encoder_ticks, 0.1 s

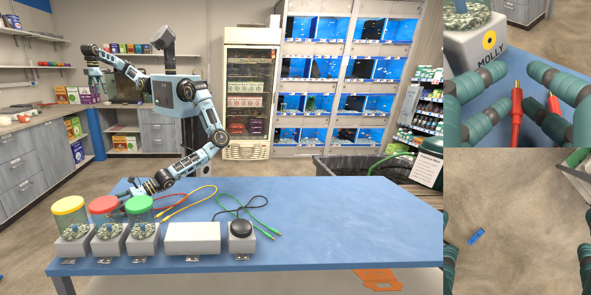R joints 8 110 21 118 -58 104 125, 337 -345 1281, 0 0 -100, 0 100 0, 112, tips 19 -66 131, 19 66 131, -19 66 131, -19 -66 131. L joints -4 40 -17 87 61 -2 68, 569 322 907, 93 -20 -32, -21 -98 1, 15, tips 19 15 131, 19 -16 131, -19 -12 129, -19 11 129. Torso joints 819. Base. Camera 764 1054 1411, -69 -63 -35, -68 73 1
2142,3295,2283,3394,1388,3236,3467,112,19,-66,131,19,66,131,-19,66,131,-19,-66,131,2003,2502,1853,3035,2736,2031,2821,15,19,15,131,19,-16,131,-19,-12,129,-19,11,129,819,0,0,2048

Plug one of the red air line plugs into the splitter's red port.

2143,3294,2283,3394,1388,3237,3467,112,19,-66,131,19,66,131,-19,66,131,-19,-66,131,1868,2371,2084,3205,2527,1879,2907,15,19,16,131,19,-16,131,-21,3,122,-21,-3,123,819,0,0,2048
